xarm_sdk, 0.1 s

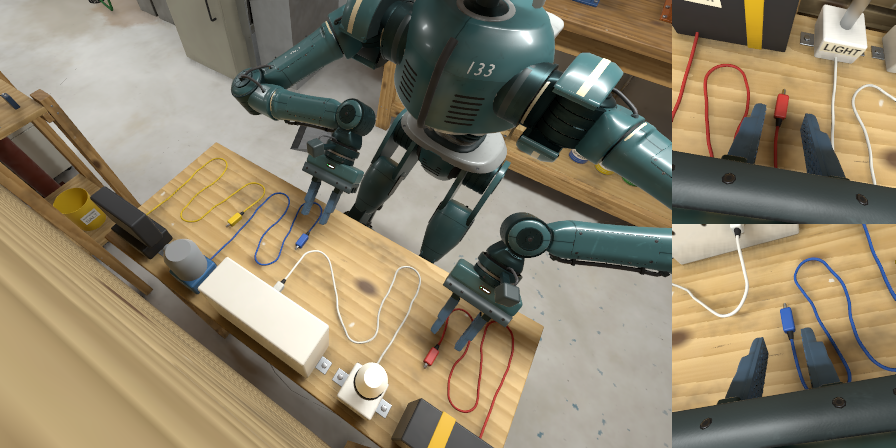R 416 -61 56, 71 12 -70, 16 -99 -1, 34. L 443 281 59, 71 3 -70, 5 -100 1, 36. Camera 690 223 658, -40 -33 -85, -66 75 2
right.set_servo_cartesian([415.7, -60.6, 56.0, -179.1, -45.9, 8.5])
right.set_gripper_position(264)
left.set_servo_cartesian([443.5, 280.7, 59.1, 179.5, -45.3, 3.4])
left.set_gripper_position(277)

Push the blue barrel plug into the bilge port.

right.set_servo_cartesian([435.7, -60.8, 39.9, -179.3, -46.4, 9.1])
right.set_gripper_position(207)
left.set_servo_cartesian([443.6, 280.4, 59.1, 179.5, -45.3, 3.4])
